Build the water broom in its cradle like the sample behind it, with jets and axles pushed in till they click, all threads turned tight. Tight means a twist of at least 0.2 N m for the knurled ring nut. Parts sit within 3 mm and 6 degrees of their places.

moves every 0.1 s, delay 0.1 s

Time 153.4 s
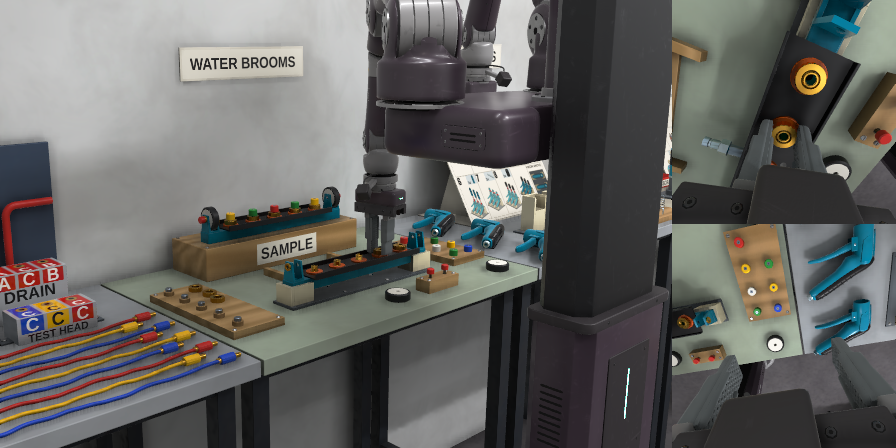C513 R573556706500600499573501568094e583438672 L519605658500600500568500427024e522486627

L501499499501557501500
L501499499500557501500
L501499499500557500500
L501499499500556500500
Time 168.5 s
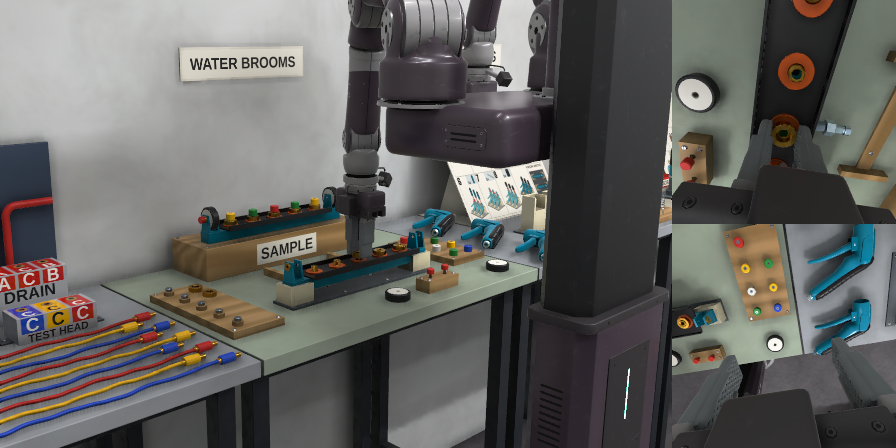C513 R573555706500600499573501568094e583438672 L508604648499600500432499573025e514482623

hold
hold
hold
hold
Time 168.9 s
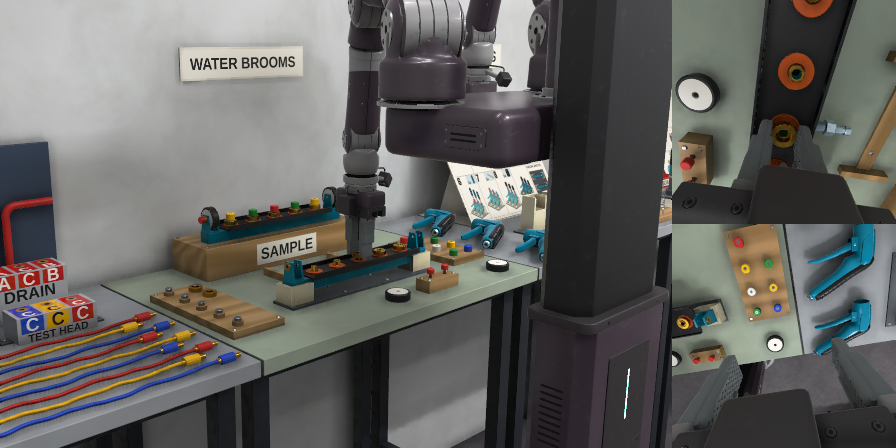C513 R573556706500600499573501568094e583438672 L508604648499600500432499573025e514482623

hold
L500499498500522500500
L500499498500545500500
L500499498500556500500
L500499498500557501500
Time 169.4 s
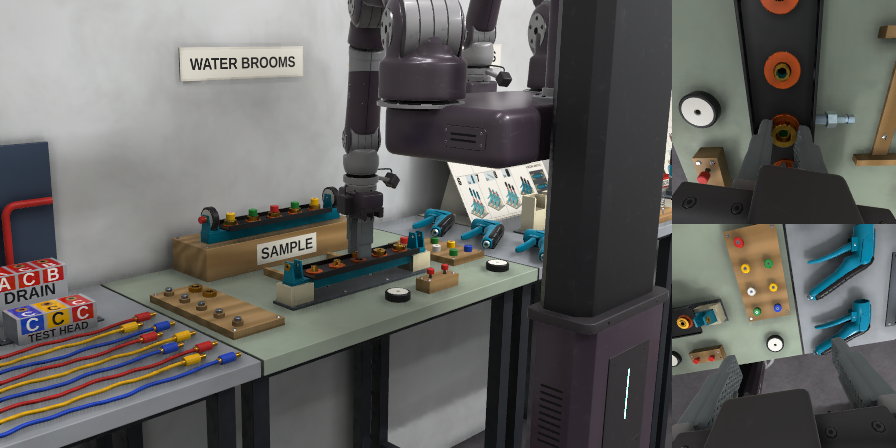C513 R573556706500600499573501568094e583438672 L508604648500600500467500594025e514482623

L500499498500557501500
L500499499499558501500
L500499499499557501500
L500499499499557501500
